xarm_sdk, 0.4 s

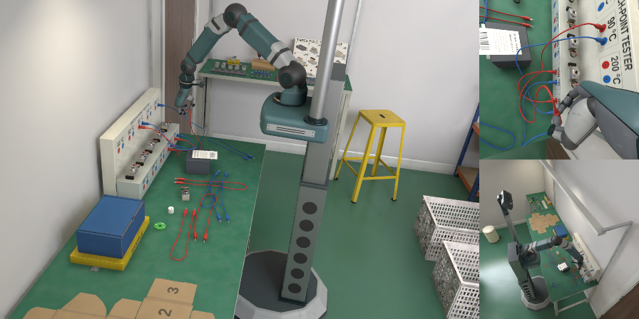R 551 -220 998, -27 -51 -82, 59 58 -56, 2, tips 19 33 107, 19 56 108, 6 45 62. Base. Camera -49 1718 1824, 15 -87 -47, -97 -21 8
arm.set_servo_cartesian([550.8, -219.8, 998.2, -145.9, 8.5, 140.0])
arm.set_gripper_position(18)
arm.move_thumb(18.8, 33.3, 107.0)
arm.move_index(18.6, 55.6, 108.4)
arm.move_middle(6.1, 45.2, 62.4)
base.move(0.0, 0.0, 0.0)

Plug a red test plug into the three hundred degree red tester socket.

arm.set_servo_cartesian([564.7, -218.0, 1001.1, -144.6, 12.2, 151.7])
arm.set_gripper_position(0)
arm.move_thumb(17.8, 44.3, 100.1)
arm.move_index(21.6, 41.6, 98.4)
arm.move_middle(6.0, 45.2, 61.5)
